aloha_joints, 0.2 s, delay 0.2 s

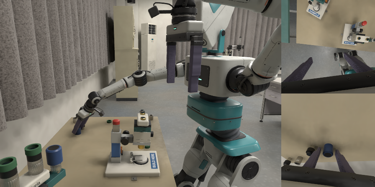R joints 80 19 -113 29 -100 48 -121, 739 -377 769, 44 -30 -85, 57 82 0, 58. L joints -17 136 38 89 134 -101 26, 400 330 1178, 0 0 -100, 0 -100 0, 128. Torso joints 323. Base. Camera 666 843 1284, -26 -94 -24, -96 27 0
[-0.297, 2.376, 0.672, 1.553, 2.345, -1.768, 0.462, 1.00, 1.401, 0.331, -1.975, 0.510, -1.741, 0.846, -2.119, 0.46, 0.323, 0.000, 0.000, 0.000]

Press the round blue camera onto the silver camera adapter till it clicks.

[-0.297, 2.375, 0.672, 1.553, 2.345, -1.768, 0.462, 1.00, 1.402, 0.331, -1.981, 0.515, -1.750, 0.844, -2.109, 0.14, 0.323, 0.000, 0.000, 0.000]
